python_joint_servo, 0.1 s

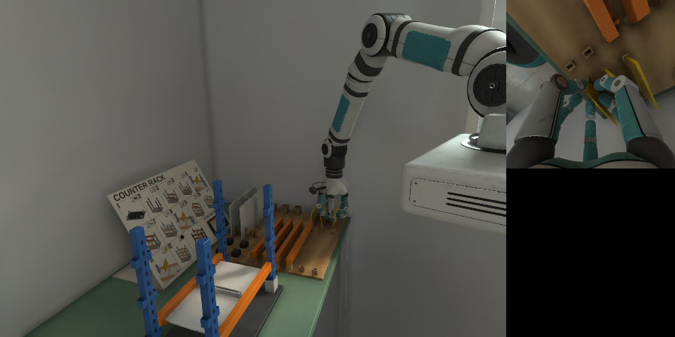R joints 27 64 86 0 30 41, 565 -262 877, 0 0 -100, 36 -93 0, 29, tips 0 -23 147, 21 -7 147, 13 18 147, -13 18 147, -21 -7 147. Torso joints 875. Base. Camera -13 699 1368, 69 -67 -26, -71 -71 -5
arm.servo_j([0.479, 1.116, 1.508, 0.002, 0.519, 0.718])
arm.gripper.move(0.029)
arm.move_thumb(0.000, -0.023, 0.147)
arm.move_index(0.021, -0.007, 0.147)
arm.move_middle(0.013, 0.018, 0.147)
arm.move_ring(-0.013, 0.018, 0.147)
arm.move_little(-0.021, -0.007, 0.147)
torso.move(0.875)
base.move(0.000, 0.000, 0.000)

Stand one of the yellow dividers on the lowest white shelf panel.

arm.servo_j([0.478, 1.115, 1.509, 0.001, 0.518, 0.719])
arm.gripper.move(0.027)
arm.move_thumb(0.000, -0.021, 0.147)
arm.move_index(0.019, -0.006, 0.147)
arm.move_middle(0.012, 0.016, 0.147)
arm.move_ring(-0.012, 0.017, 0.147)
arm.move_little(-0.019, -0.007, 0.147)
